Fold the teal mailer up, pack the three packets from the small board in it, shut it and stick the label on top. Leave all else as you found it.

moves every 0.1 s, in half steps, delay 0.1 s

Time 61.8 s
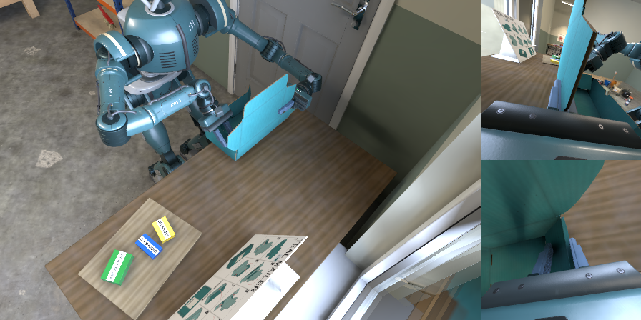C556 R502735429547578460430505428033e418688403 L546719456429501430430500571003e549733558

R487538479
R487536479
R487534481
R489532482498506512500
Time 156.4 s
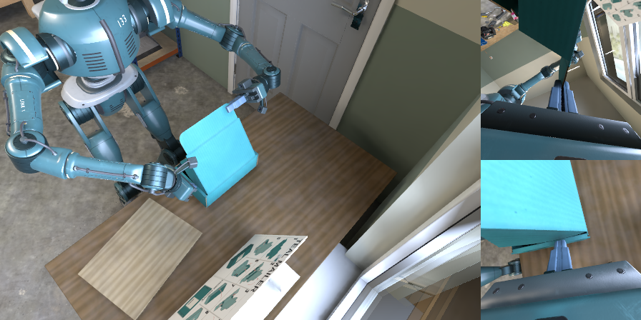C556 R473731381537586536570500428000e380670370 L498690429429500430554437445002e503701533

L498504502492500492500
L496508504485500483500
L494512506479500479500
L494514506477500477500
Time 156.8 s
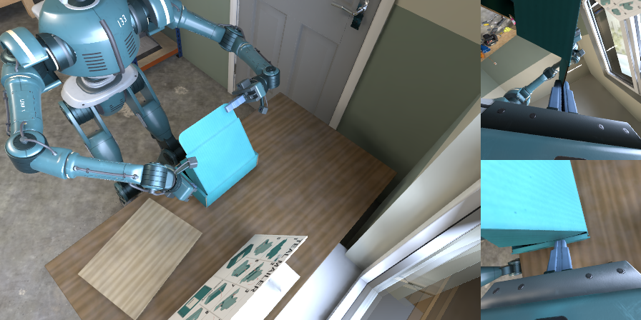C556 R473731381537586536570500428000e380670370 L497692430429500430547426452002e502703534

L494516506475500475500
L494516506473500475500
L496516506473500475500
L496516504475500475500
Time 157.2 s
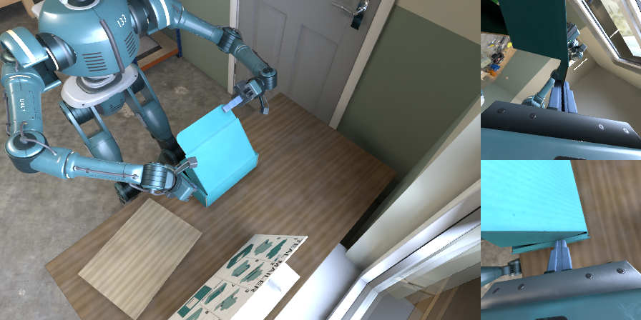C556 R473731381537586535570500428000e380670370 L495695432429500430532411467002e500706536

L498516502475500473500
L498516500473500473500
L498518500473500475500
L498518500475500475500e492510502
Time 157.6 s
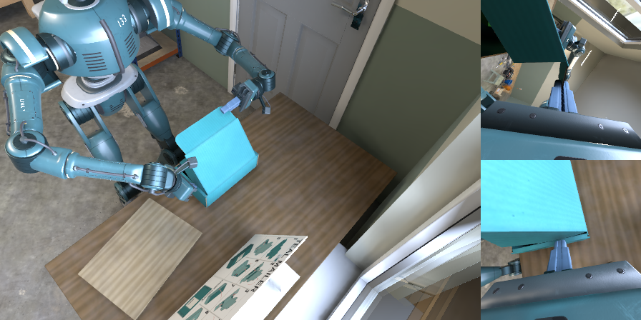C556 R473731381537586535570500428000e380670370 L495698433429500430514402485002e497710536

L498518500475500475500
L498518500475500473500
L500518498475500473500
L502518496475500475500
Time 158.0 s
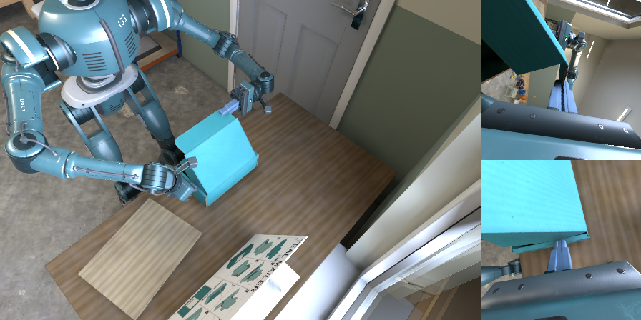C556 R473731381537586535570500428000e380670370 L494702433428500430496400504002e495712536

L502518496475500475500
L502518496475498473500
L502518494475498475500
L502518494475500475500
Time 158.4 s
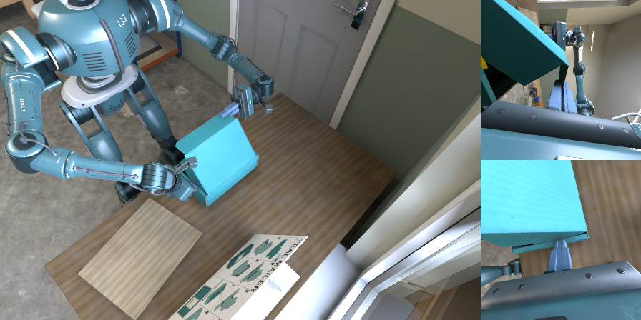C556 R473731381537586535570500428000e380670370 L494705433429500430477405523002e493715534

L502518494475500475500
L504516492475500475500
L506516490475500473500
L506516490475498473500e496504490
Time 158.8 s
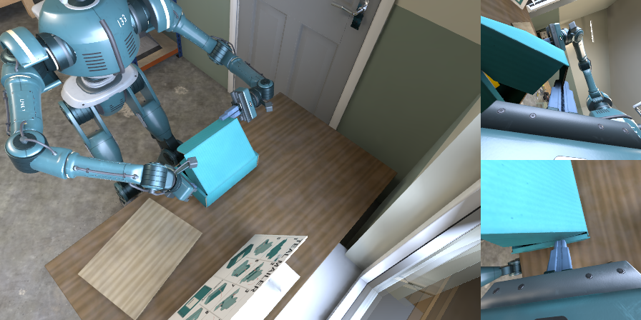C556 R473731381537586535570500428000e380670370 L495708432428500430460418541002e491718531

L504516490477498475500
L504514490477500477500
L504512492481500479500
L504510492487498483500
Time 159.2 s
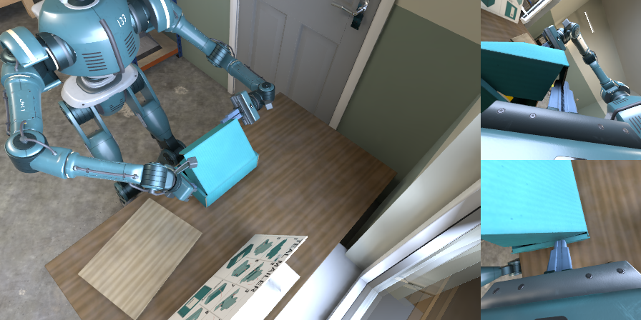C556 R473731381537586535570500428000e380670370 L496711431428499430448434554002e490719529

L502508494492498490500
hold
R500510502
hold
L500500496500500500500
L498498498506500506500
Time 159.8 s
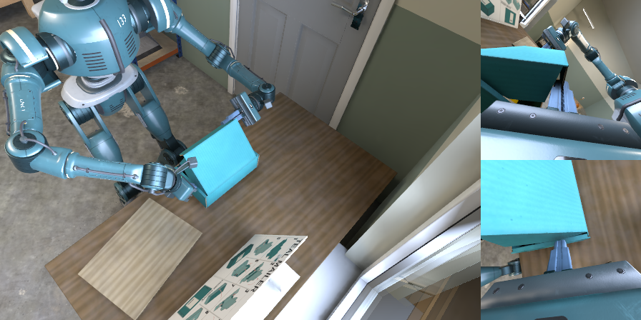C556 R473731381537586535570500428000e380670370 L497711431429500430445438556002e490719528

L496494500513500515500
L494492502519498519500
L494490502523498523500
L494490504523498523500
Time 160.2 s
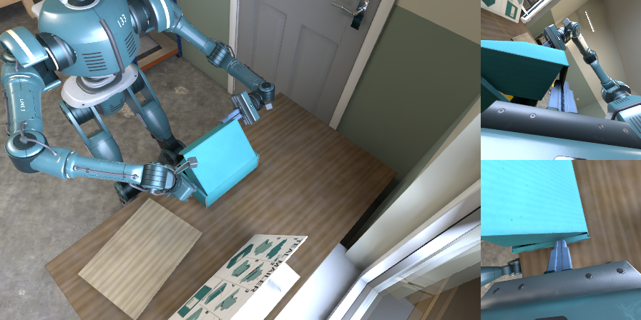C556 R473731381537586535570500428000e380670370 L496710432429500430453426548002e491718531

L494490504523500523510
L496490502523500523504
L496490502523500523506
L498490504523500523500
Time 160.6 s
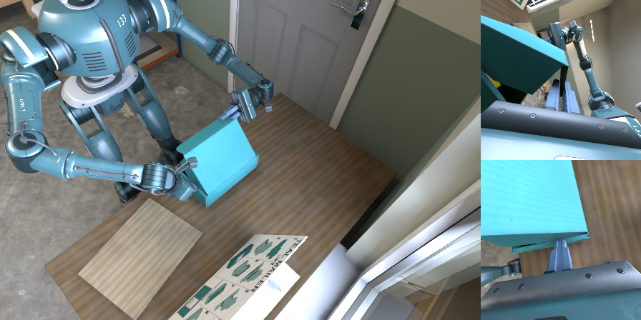C556 R473731381537586535570500428000e380670370 L494708433429500430467412534010e492717533

L498488504523500523505e511486514
L498488502521498523500e511486514
L498488502521500523503
L500490502519500519500
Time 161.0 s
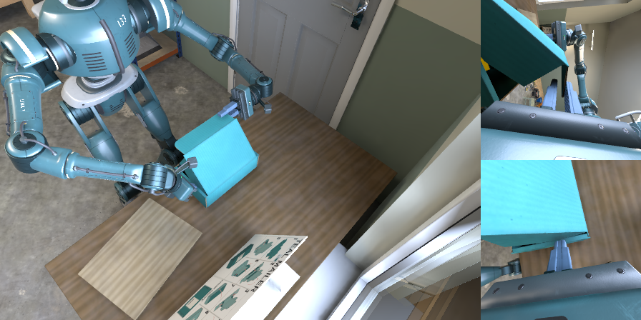C556 R473731381537586535570500428000e380670370 L494705433429500430483403517018e494714536

R498506500 L502492504513500513500
R492490496 L515496517508500506500
R486468489500500502510 L531500529
R483444487500500502507 L544504538
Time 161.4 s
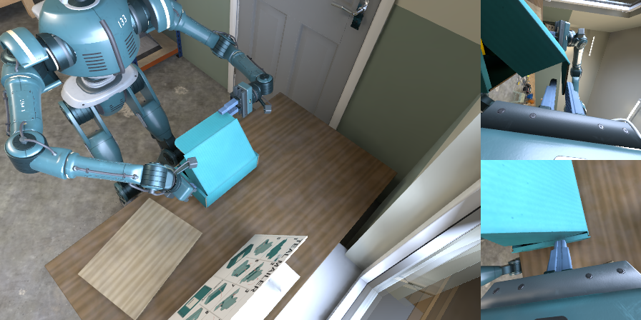C556 R472730381536586535570500428000e378669369 L496703436429501430491401508018e495712538

R478434491502498506519 L553508536502500498497
R478434501506498510500 L541514518512500489500
R480436509509500514526e502460502 L526518499523498481500
R479438515511500518500 L518520489529498477500
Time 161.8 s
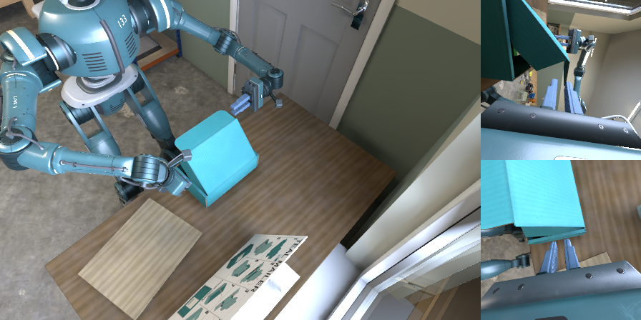C556 R467716380531587538570506429023e376661368 L505706441429509430486401502015e498708539

R479438517511498518523 L519522483529498477496
R481438517511498518500 L519524481527498477500
R483440517511498518522 L517526481529498477500e521468477
R489448522511500518500 L519526481529498477500e519466475
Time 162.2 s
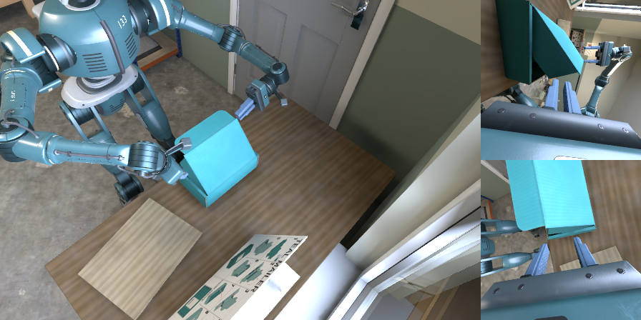C556 R463702383518587545569522431055e379655370 L509711438434536434469407481011e503702534

R499456526509500516508 L521524481527498475497
R518470537506498510500 L519524481527498477500
R538480548 L519522481529498477500
R556494556 L521522481529498477500
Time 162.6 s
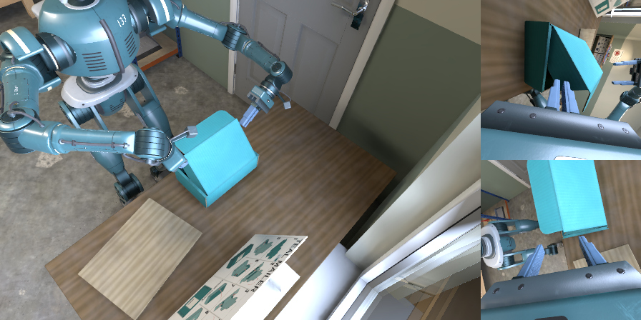C556 R465693390510586550566532433067e387651373 L513716433444560443454420461006e506696527

R569504563e565500537 L521522481527498475494
R575510567e574498547 L519524483527498477500
R575510565e572500553 L519522483527498477500
R569512563 L511526482523498481500
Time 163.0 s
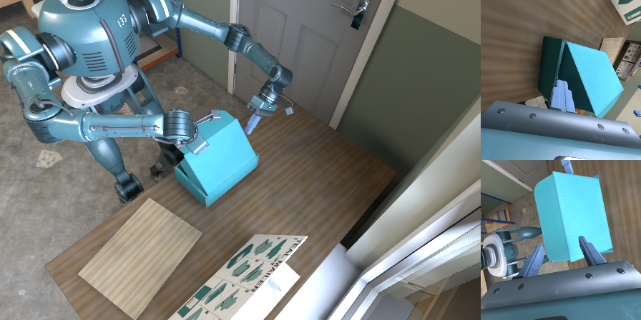C556 R480694404509586550566532433067e402651383 L518721429457580457442439445000e508691517

R564516559500502500497 L501530480515498487500
R546530550 L495534484
R526542539 L493534488502500498500
R513542527500500498500 L492532494
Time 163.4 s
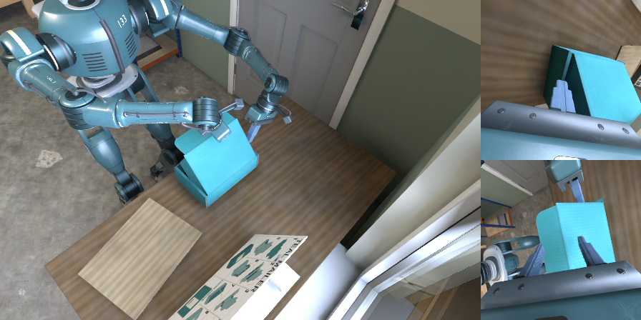C556 R492699416509586550566533432064e412656392 L518728426464587465438450439000e507692512

R505536518498500498495 L496524498
R504524508490500492500 L500522502
R504516500483500483496e475484475
R502512498479500477500e467474469
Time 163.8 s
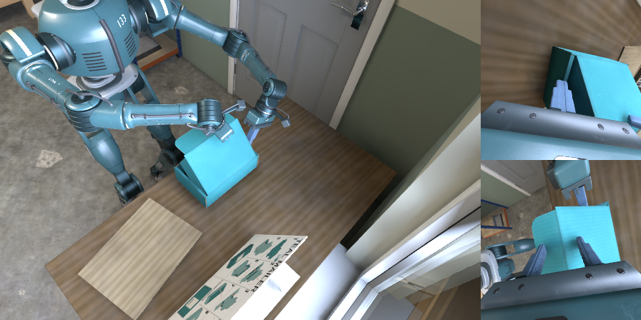C556 R493705420513588546567526431057e410656390 L518730425464586464438449440000e507692512

R502512496475500475495 L498522500
R504514496473500475500
R504514494473500475496
R504518496475500475500
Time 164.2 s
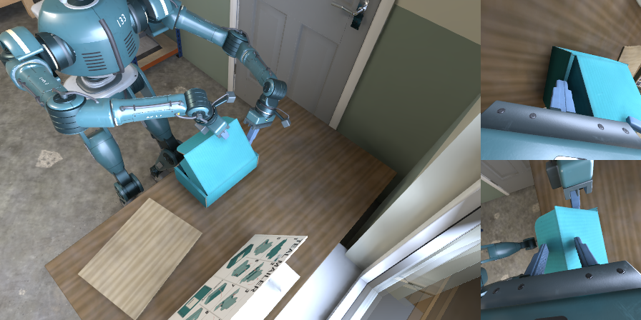C556 R493708420530591529570499428048e404651385 L518730425464586464438449440000e507692512

R504520496473500475495
R504520496473500475500e486466499
R502520496473500475497e490464504
R502518496477500479500e494470506
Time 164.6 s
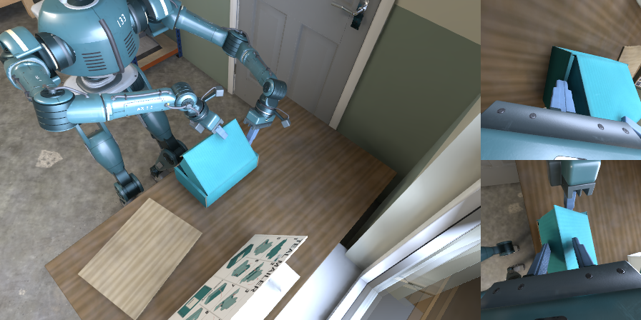C556 R493711420548587511567472432041e400644384 L517730425464586464438449440000e507693512

R502516496483500483500e500478508
R504512494488500490500
hold
hold
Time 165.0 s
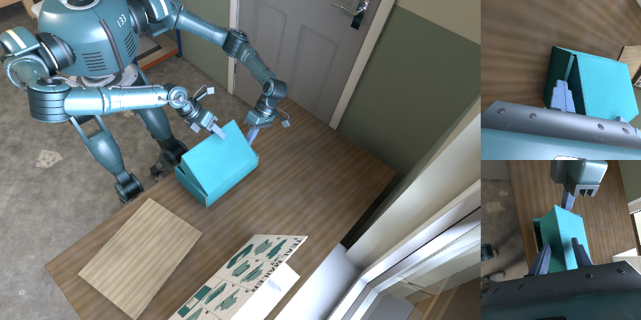C556 R493713420558582503564457436041e400641385 L517730425464586464438449440000e507693512

R504518492490504494500
R502530494483504485500
R498538498477504481500
R496538502477502479504
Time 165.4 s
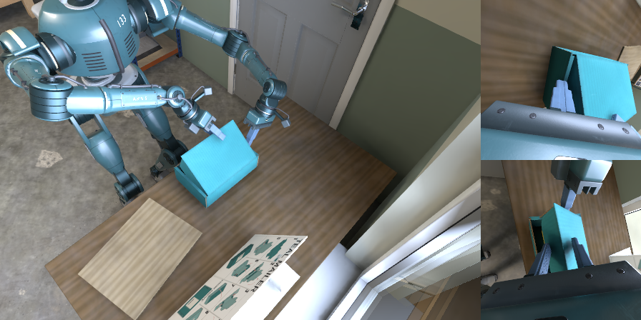C556 R492716420563577496559448439041e401642385 L517730425464586464438449440000e507693512

R494536504483502483500
R494532506492502494511
R492524508506502508500
R490514508517502519510e500482506
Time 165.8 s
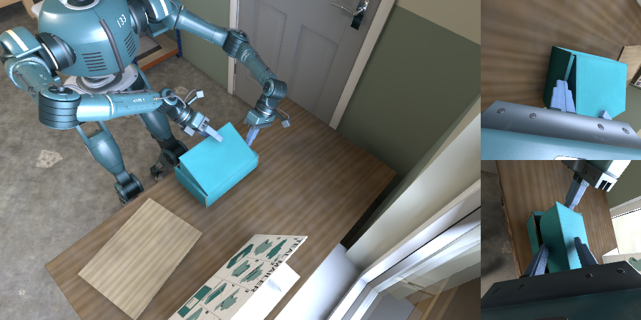C556 R490723423570571489554438444056e403647385 L517730425464586464438449440000e507693512

R490508510521500523500
R490508510523500523500
R490514512525500525500
R494518510525500525500
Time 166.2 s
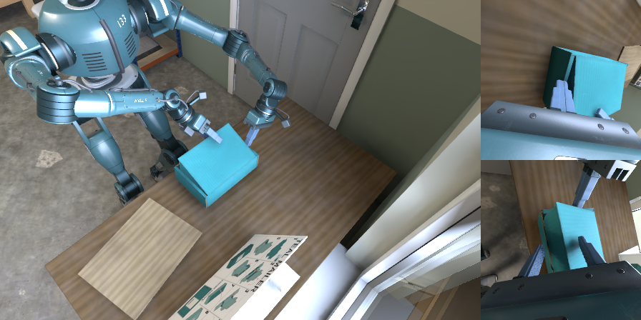C556 R487724425558582501563457435066e402643386 L517730425464586464438449440000e507693512

R498522506523500521500
R498528504521500519500
R498532502519500519500
R500530502515500517500
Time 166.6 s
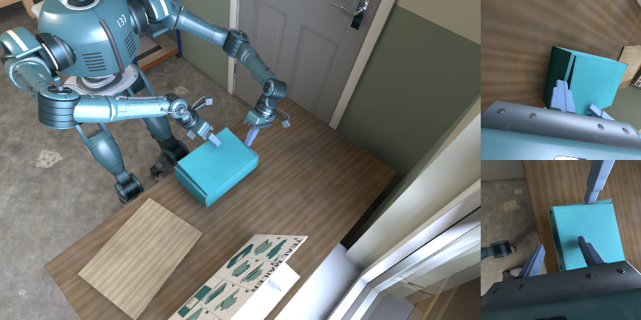C556 R486729427544588515568478430065e403650384 L517730425464586464438449440000e507693512

R502520500
hold
hold
R494488496e494486498 L508502510
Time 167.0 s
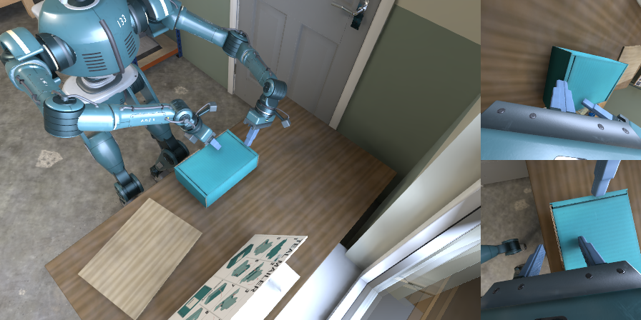C556 R486732427540590520569485429065e403653384 L517730425464586464438449440000e507693512

R488472492e486476493 L515482519
R483456487e475470487 L513456533504500496500
R477450483 L506438546506500490500
R471456469498502500500 L499436564513500487500
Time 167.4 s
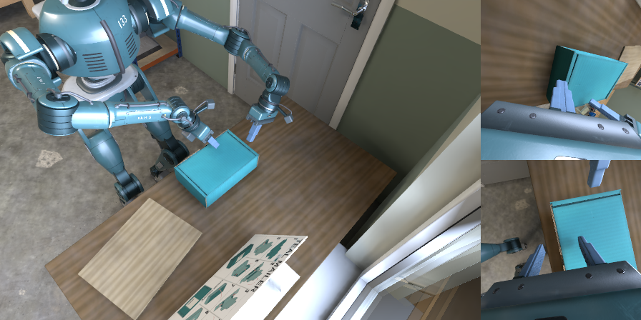C556 R483725425539590520569486429065e398647381 L520723430466588467437452438000e509689517

R468464453492502498495 L493438574517502485500
R465474430486504497500e449470478 L489442574517502485500
R462484412482504495493e443472478 L489448566517502487500
R458490402480504495500e439478477 L492462550512502491500
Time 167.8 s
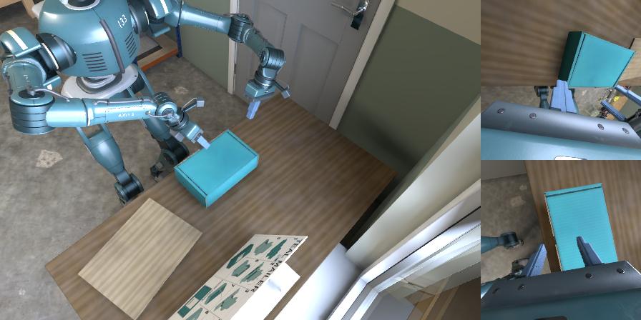C556 R475717412542590512567479428057e386641376 L518710446477595477432467434000e511682527

R458492398480506495496e437484479 L495476534508500492500
R458492400480506495500e437488481 L497488516
R456490400478506495496e437490483 L500496504
R458490398478506495500e439494485
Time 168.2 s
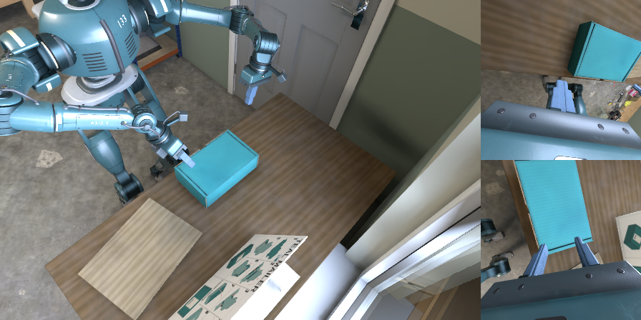C556 R466715390546589497563465430049e372638372 L518705452482597482431474433000e511680530

R458490400478506495497e437506485
R456490400480506495500e435516485
R456490400480506493497e431530483
R458490400478506493500
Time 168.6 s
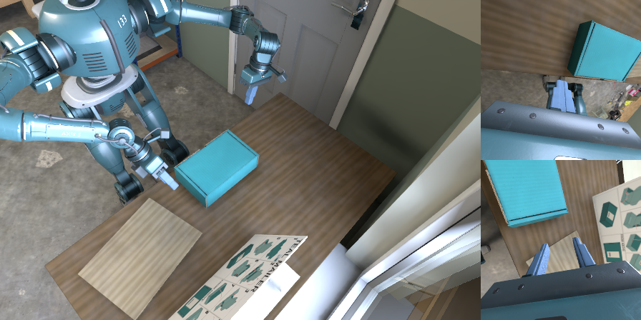C556 R456713368549585481558452434043e357642368 L518705452482597482431474433000e511680530

R456490400478506495496
R458488400478504495500e444524496
R458488400480506495496e444528498
R456488398480506493500
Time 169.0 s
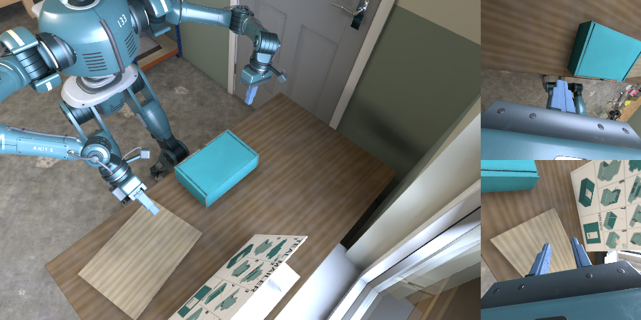C556 R447710346552579466553439441035e345647368 L518705452482597482431474433000e511680530

R456488402478506493500
R460490410480506495500
R465490421484504495496
R473490437486504497500
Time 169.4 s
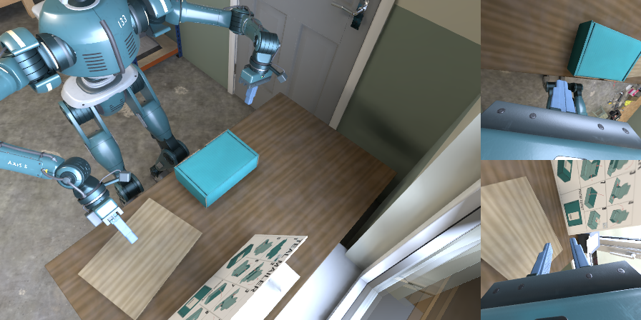C556 R437708325553570453548429449031e337651368 L517705452482597482431474433000e511680530

R478492453490504498500
R485496467492502498500
R491498478
R493498484496502498500
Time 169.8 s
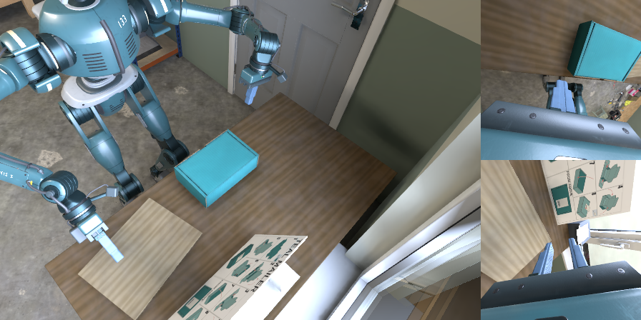C556 R433707316554566447546425453031e335652368 L517705452482597482431474433000e511680530

R493498484e500498500
R496500490498500500500e502494500
hold
R500500500
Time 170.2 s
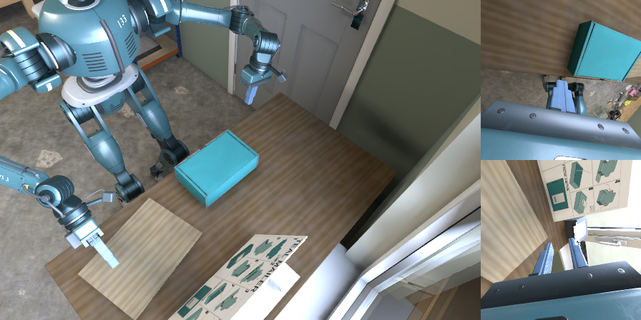C556 R432706313554564446545424454031e334652369 L517705452482597482431474433000e511680530

hold
hold
B502496500
B505489500
B508481500
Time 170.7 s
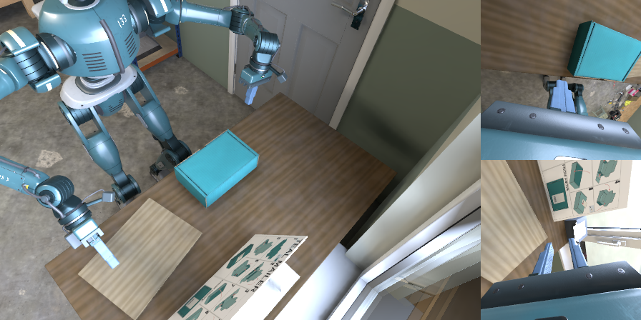C556 R432706312554564445545423454031e334652366 L517705451482597482431474433000e510680528

L498500498 B511474500
B512470500
B513469500
B512471500
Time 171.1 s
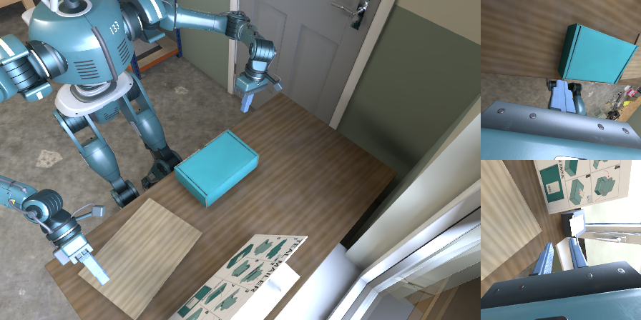C556 R427706300554564446545424454031e328652354 L512705439482597482431474433000e505680515

B511474500
B509479500
B506485500
hold
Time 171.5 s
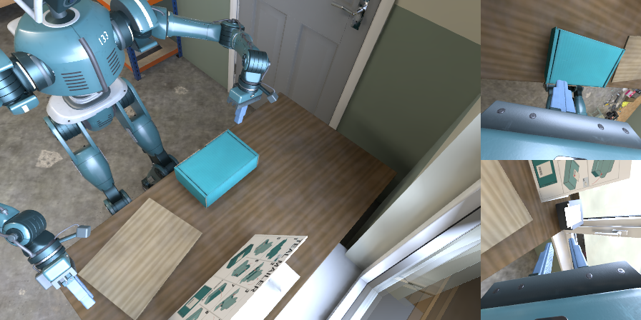C556 R422706289554565446545424454031e324652344 L508705428482597482431474433000e501680506

hold
hold
hold
hold
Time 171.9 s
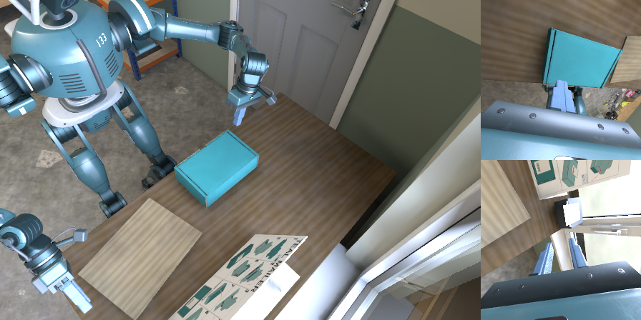C556 R422706289554564446545424454031e324652344 L507705428482597482431474433000e501680506

hold
hold
R512512491494500494500
R525524481487500487500
